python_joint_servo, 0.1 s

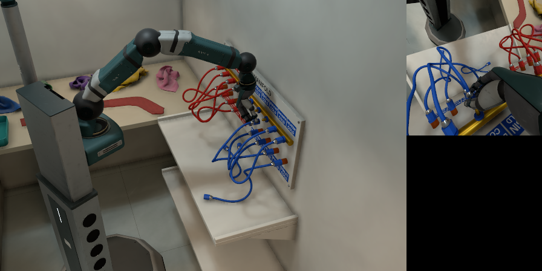R joints 41 39 72 62 -127, 509 -437 1116, 3 -66 -75, 11 75 -66, 15, tips 16 34 126, 22 65 127, 2 62 129. Torso joints 718. Base. Camera -603 -1246 2046, 58 56 -59, 70 -72 0
arm.servo_j([0.714, 0.687, 1.250, 1.080, -2.216])
arm.gripper.move(0.015)
arm.move_thumb(0.016, 0.034, 0.126)
arm.move_index(0.022, 0.065, 0.127)
arm.move_middle(0.002, 0.062, 0.129)
torso.move(0.718)
base.move(0.000, 0.000, 0.000)

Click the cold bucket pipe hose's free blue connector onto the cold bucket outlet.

arm.servo_j([0.709, 0.726, 1.179, 1.121, -2.253])
arm.gripper.move(0.001)
arm.move_thumb(0.015, 0.063, 0.114)
arm.move_index(0.021, 0.057, 0.125)
arm.move_middle(0.004, 0.044, 0.121)
